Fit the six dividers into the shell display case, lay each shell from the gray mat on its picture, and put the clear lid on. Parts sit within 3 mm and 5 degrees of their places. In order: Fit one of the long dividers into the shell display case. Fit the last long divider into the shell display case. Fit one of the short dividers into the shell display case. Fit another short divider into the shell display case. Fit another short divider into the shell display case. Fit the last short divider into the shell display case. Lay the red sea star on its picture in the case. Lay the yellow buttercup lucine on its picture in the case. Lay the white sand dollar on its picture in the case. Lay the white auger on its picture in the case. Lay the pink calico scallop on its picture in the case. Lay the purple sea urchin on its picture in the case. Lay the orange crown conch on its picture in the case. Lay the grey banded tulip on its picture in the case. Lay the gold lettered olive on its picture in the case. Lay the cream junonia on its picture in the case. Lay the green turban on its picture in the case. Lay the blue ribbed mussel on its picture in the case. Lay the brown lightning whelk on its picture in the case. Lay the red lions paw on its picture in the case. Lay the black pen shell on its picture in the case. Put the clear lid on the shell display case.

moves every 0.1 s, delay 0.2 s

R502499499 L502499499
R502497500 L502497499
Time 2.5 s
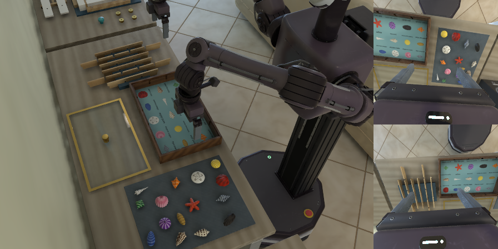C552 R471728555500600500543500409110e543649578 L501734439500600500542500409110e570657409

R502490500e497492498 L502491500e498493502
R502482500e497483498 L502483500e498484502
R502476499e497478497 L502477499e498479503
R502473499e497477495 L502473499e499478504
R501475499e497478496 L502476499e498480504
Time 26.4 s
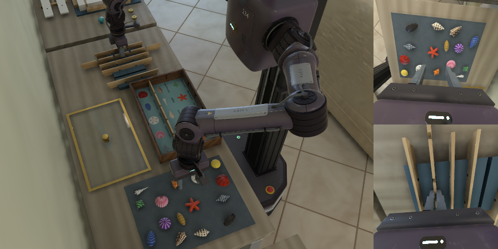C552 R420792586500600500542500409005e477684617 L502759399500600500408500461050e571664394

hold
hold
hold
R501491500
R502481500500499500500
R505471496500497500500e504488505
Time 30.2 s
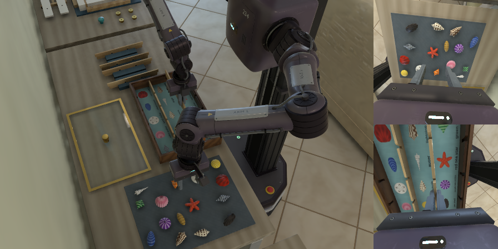C552 R493781504500600500592500538005e461683563 L502759398500600500408500461050e571664394

hold
R500501502
R500503502501500501500
R500504502502500501500
R501505501
R501505501
R500503501
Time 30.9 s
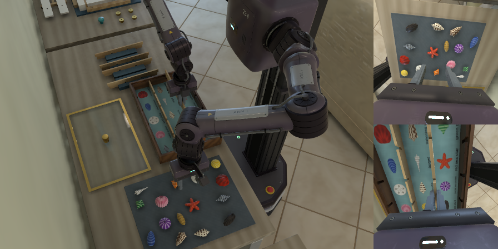C552 R493783504499600502592500539005e462683562 L502759398500600500408500461050e571664394

R500503501
R501503500
R501503499
R501503500
R501503501
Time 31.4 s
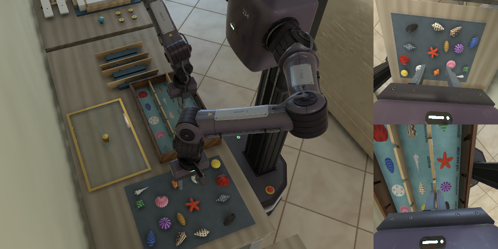C552 R493785504499600502592500539005e462685561 L502759398500600500408500461050e571664394

R501504502
R501505502
R501505501499500500500
R500505501
R501505501498500499500
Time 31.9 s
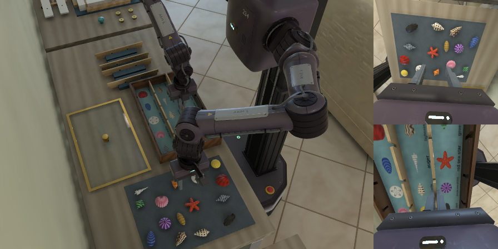C552 R493788504499600502592500538005e462686561 L502759398500600500408500461050e571664394

R501505502
R501504502
R501504501
R501503501
hold
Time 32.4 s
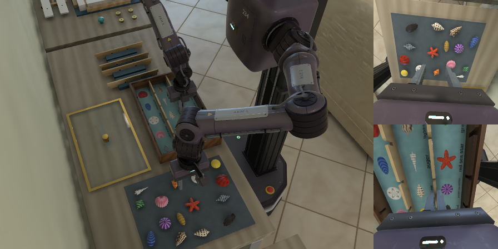C552 R493791504500600500592500538005e462688562 L502759398500600500408500461050e571664394

hold
R501499501
hold
hold
hold
R500500501500500500511
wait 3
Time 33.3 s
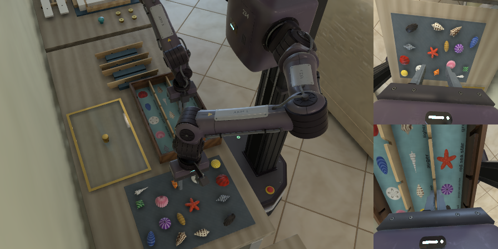C552 R493791504500600500592500538005e462689562 L502759398500600500408500461050e571664394

hold
R501499502
R501497502
R501491502
R499483502500499500500
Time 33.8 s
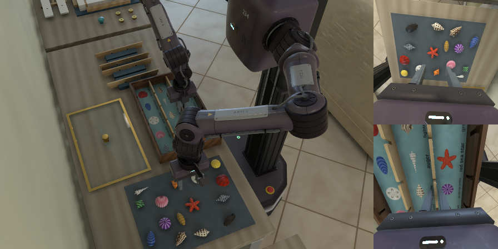C552 R493791504500600500592500538016e462689562 L502760398500600500408500461050e571664394

R496475504500497500500
R488471508500492500500
R474474516500482500500
R460481524500473500510
R452491529500467500500e503480535
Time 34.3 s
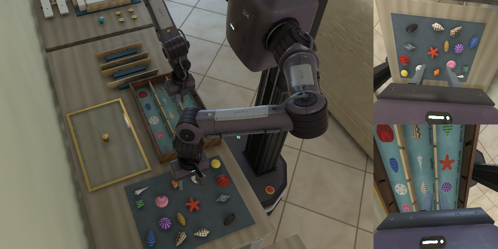C552 R490781505500600500590500544016e461682566 L502759398500600500408500461050e571664394

R448497531500465500500e505482531
R446498531500464500500
R446499531500463501500
R447500532500463501500
R447499531500463500500
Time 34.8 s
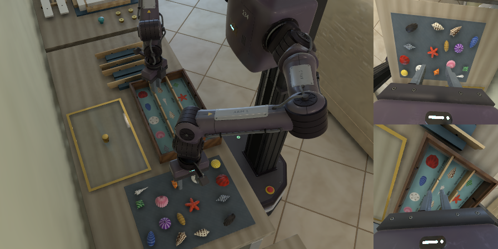C552 R463776520500600500548500587026e463672585 L502759399500600500408500461050e572665394

R447499530500463500500
R450501529500466501500e500502502
R458504525500471501500e499508502
R469508520500477501500e498510498
R481514513500485500500e497511494
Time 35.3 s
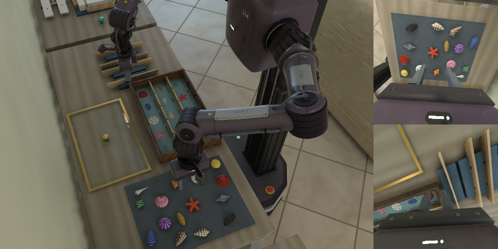C552 R433776536500600500482500598026e465669593 L502759398500600500408500461050e572664394

R491517506500492500500
R497513502
R500508500
hold
hold
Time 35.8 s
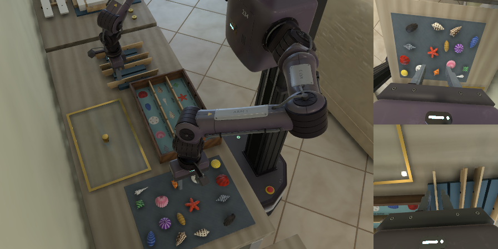C552 R423783542501600500458500591026e464674591 L502759399500600500408500461050e572665394

hold
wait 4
R502503501
R502506501
R501509501
R500511501
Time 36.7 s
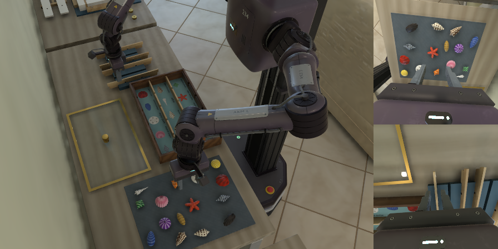C552 R423785542500600500458500591026e463675591 L502759398500600500408500461050e572665394

R500511501
R501509500
R501506500
R501503501
R501501501
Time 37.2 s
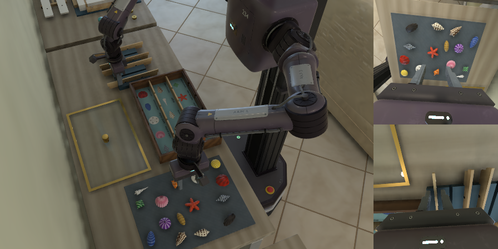C552 R423791542500600500458500591026e463678589 L502759398500600500408500461050e572665394

hold
R501499501500500501474
hold
hold
hold
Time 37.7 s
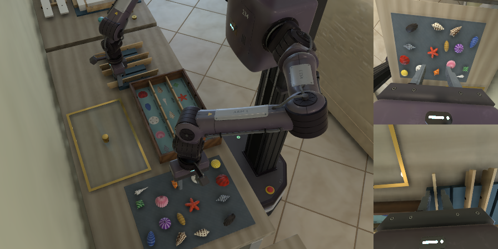C552 R423792542500600500458500591026e463679589 L502759398500600500408500461050e572665394

hold
hold
hold
hold
R501491500
R501480499
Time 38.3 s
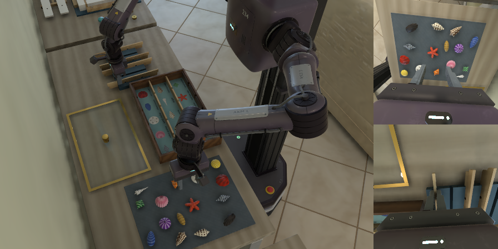C552 R423792542499600500458500591005e463679589 L502759398500600500408500461050e572665394

R505470495
R511465488
R522469473500501499500
R532477459
R538487451e494493472
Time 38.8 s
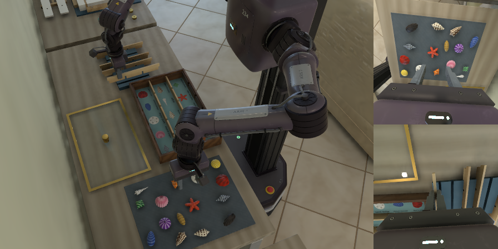C552 R426778537499600500458500591005e464673592 L502759399500600500408500461050e572665394

R540494447
R541498446500501500500
R541500447
R541500448
R541500448500501500500
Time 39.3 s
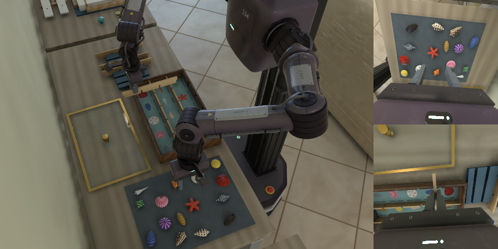C552 R448773509500600500460500592005e462671577 L502760398500600500408500461050e572664394

R541500447e506506447
R539499448e510505448
R537501452499501500500e513508452
R533505458e516511456
R525511469e514511465
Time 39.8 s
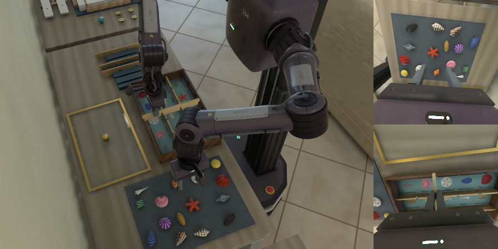C552 R471774479500600500461499592005e464674550 L502760398500600500408500461050e572664394

R516517481
R507515492
R502510499
R501504501
hold
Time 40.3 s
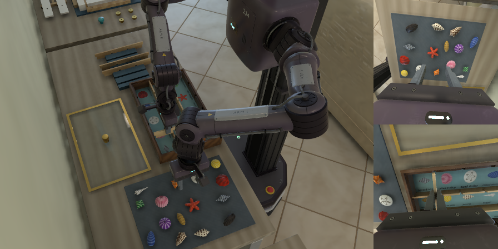C552 R481781467500600500462500592005e471680534 L502760398500600500408500461050e571664394

hold
hold
hold
R500499502
hold
R500499502
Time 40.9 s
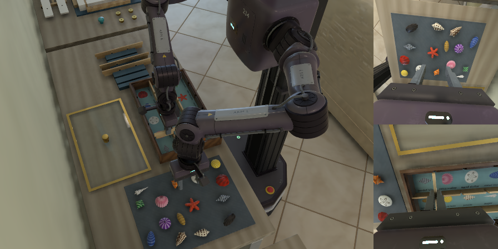C552 R481781467500600500461500592005e471681533 L502759398500600500408500461050e571664394

hold
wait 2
R500501502500500501500
R499503501499500502500
R500504501499500502500
R500503502499500502500
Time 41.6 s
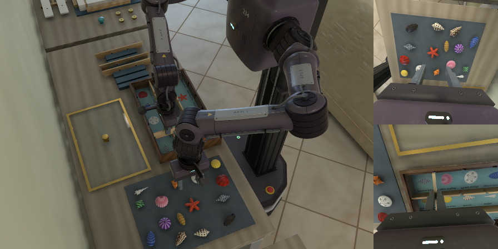C552 R480782467499600500461500592005e471681534 L502759398500600500408500461050e571664394

R501503501
R501503502
R502503502
R502503502
R502503502
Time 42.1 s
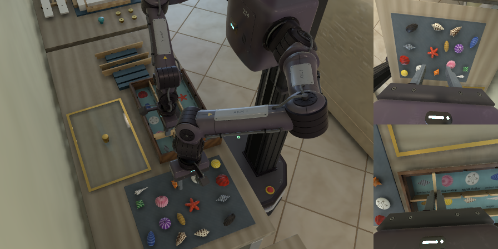C552 R480784467497600499461500592005e471682534 L502759398500600500408500461050e571664394

R501503502
R500504501500500499500
R500505501
R500505501501500499500
R501504501
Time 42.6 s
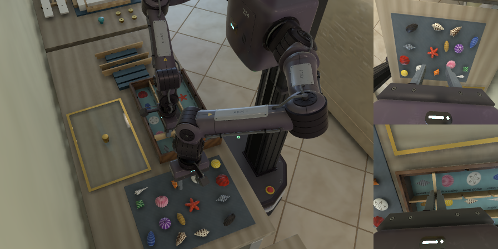C552 R480786467497600499461500592005e471683533 L502759398500600500408500461050e571664394

R501504501500500499500
R501505502500500499500
R501505502500500499500
R501504501500500499500
R500503501
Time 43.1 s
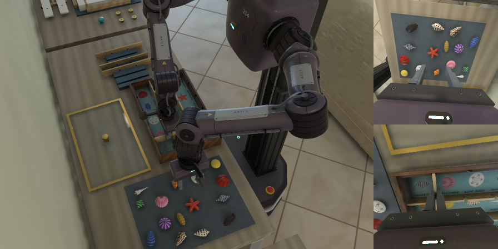C552 R480789467499600500461500592005e472685532 L502759398500600500408500461050e571664394

R500503501
hold
hold
hold
R501501501500500500511
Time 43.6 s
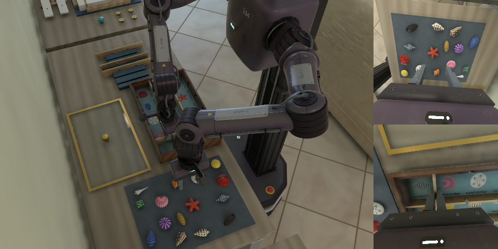C552 R480791467500600500462500592005e473686532 L502759398500600500408500461050e571664394

hold
hold
R501501502
R501498502
R501490502
R500481503
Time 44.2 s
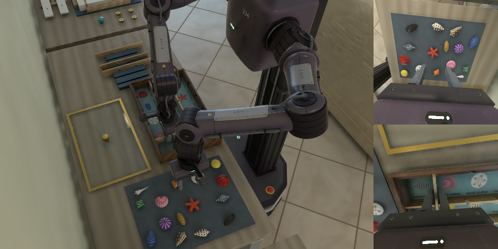C552 R480792467500600500461500592016e473687532 L502760398500600500408500461050e571664394

R497474506
R492470513
R483474527
R474481541500500500510
R468490549500499499500
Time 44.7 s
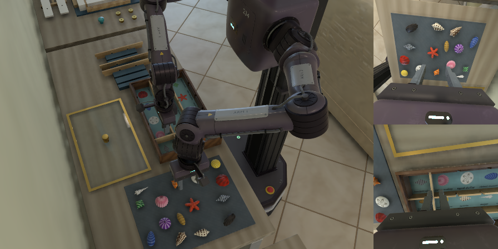C552 R478779471499600500461500592016e470680536 L502759398500600500408500461050e571664394

R465496553e489488545
R465499554e493490544
R466499553
R466499553500499500500
R465499554
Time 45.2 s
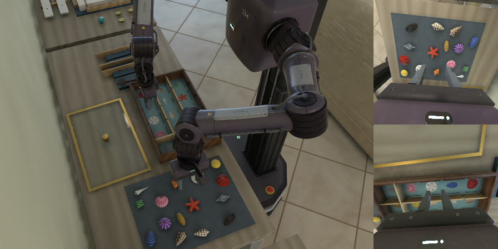C552 R458776498500600500461500592026e462673562 L502759398500600500408500461050e571664394

R465500555
R465500554
R465500554500499501500e507495530
R465499554
R465499553
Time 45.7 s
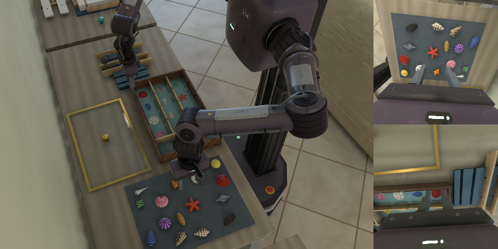C552 R438776527500600499460501591026e463672586 L502759398500600500408500461050e572665394

R466501551501499500500
R469503547e504510513
R474506540e502511507
R482513529e499513499
R489517517e497516498
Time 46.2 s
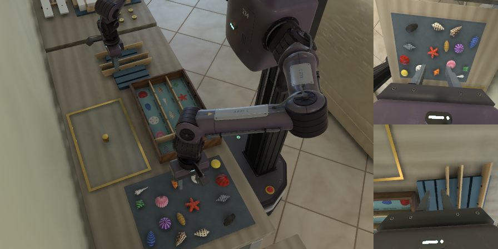C552 R419777554500600500458500591026e467672599 L502759399500600500408500461050e572664394

R496515508
R500509502
R501503500
hold
hold
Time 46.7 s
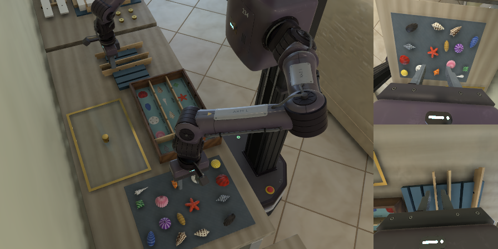C552 R414784561500600500458500591026e467678600 L502759399500600500408500461050e571664394

hold
hold
R502499500
R502499499
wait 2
R501500501
R501503500
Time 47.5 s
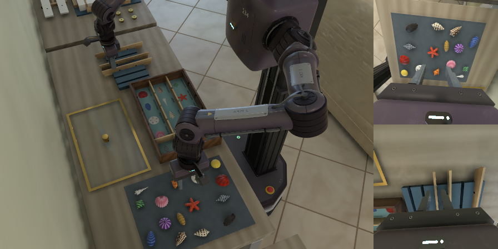C552 R414784561500600500458500591026e467678600 L502759399500600500408500461050e571664394

R502506500
R502509500
R501511500
R501511500
R501510500
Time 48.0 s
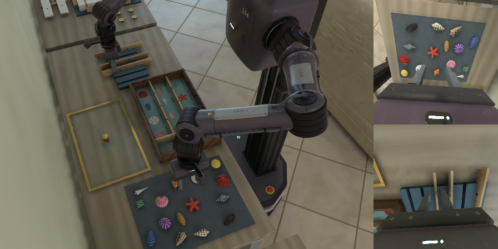C552 R414788560500600500458500591026e466679599 L502759399500600500408500461050e571664394

R501506500
R501503501
hold
hold
R501499500500500500474
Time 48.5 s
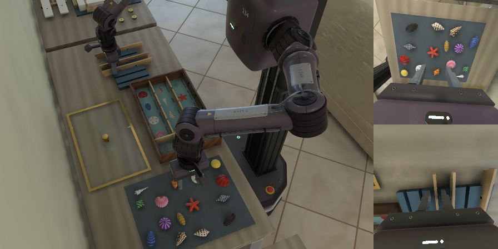C552 R414792560500600500458500591026e466682598 L502759399500600500408500461050e571664394

hold
hold
hold
hold
hold
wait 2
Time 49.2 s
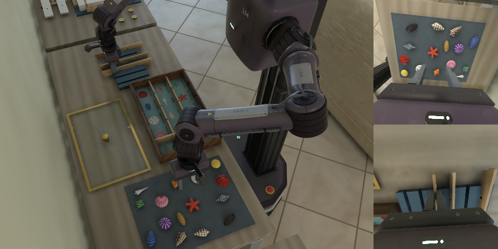C552 R414792560500600500458500591005e466682597 L502759399500600500408500461050e571664394

R502492501
R502483499
R506473493
R513467485
R522468473
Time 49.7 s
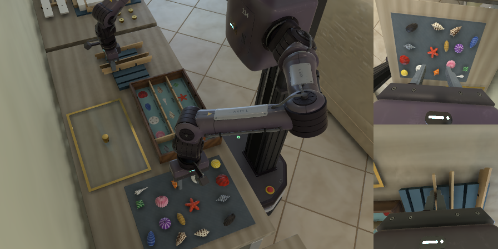C552 R415787560500600500458500591005e466680599 L502759399500600500408500461050e571664394

R530474461
R535484454500501499500
R537492451e492497480
R538497450500501500500e491498475
R537499451e490501469
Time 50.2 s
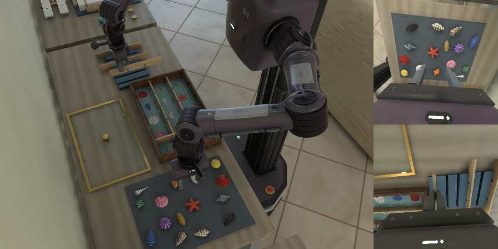C552 R429774541500600500459500591005e466674599 L502759399500600500408500461050e571664394

R538500452
R538500452499501499500
R538500452
R537499452
R537499452500501500500e498502453
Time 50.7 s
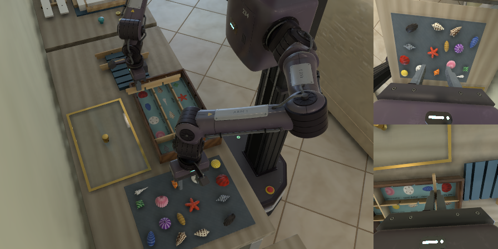C552 R450773513500600500461500592005e462675583 L502760398500600500408500461050e571664394

R535500455e502495450
R530503462e505497455
R524507470e506504464
R515512481
R508516492
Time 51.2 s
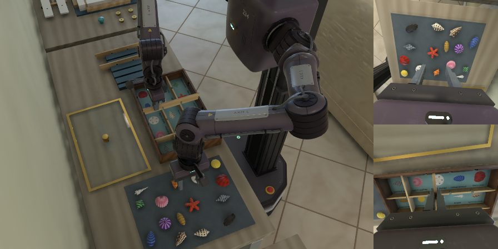C552 R470775489500600501461500592005e462675558 L502760398500600500408500461050e572664394

R503514498
R501509500
R501504501
hold
hold
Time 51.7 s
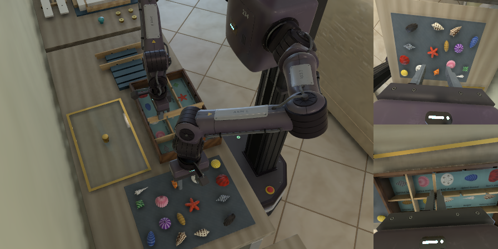C552 R472782485500600500461500592005e464680551 L502759398500600500408500461050e571664394

hold
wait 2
R500499502
hold
R500499502
hold
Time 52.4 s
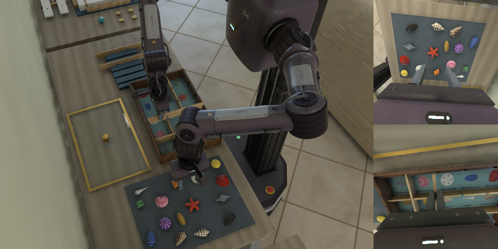C552 R473782485500600500461500592005e464680551 L502759398500600500408500461050e572664394

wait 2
R500500501500500501500
R500502501499500502500
R500503501499500502500
R500503501499500502500
R501504501499500502500
